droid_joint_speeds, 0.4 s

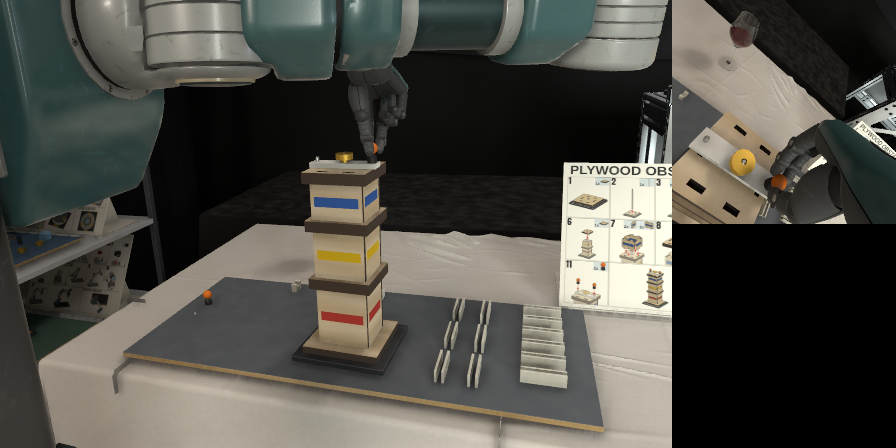R joints 86 63 -79 128 61 -85 64, 478 -175 367, -5 -5 -100, 100 0 -5, 9, tips 15 33 124, 24 58 125, 6 57 124, -10 43 56, -22 42 51. Torso joints 757. Base. Camera -336 -407 498, 90 33 -29, 33 -94 -5

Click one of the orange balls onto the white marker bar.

[0.01, 0.00, 0.01, 0.01, 0.02, -0.01, 0.00, 0.87, -0.002, -0.053, 0.016, 0.005, 0.025, 0.007, 0.000, 0.028, 0.012, 0.000, 0.000, 0.000, 0.000, 0.000, 0.000, 0.001, 0.000, 0.000, 0.000]
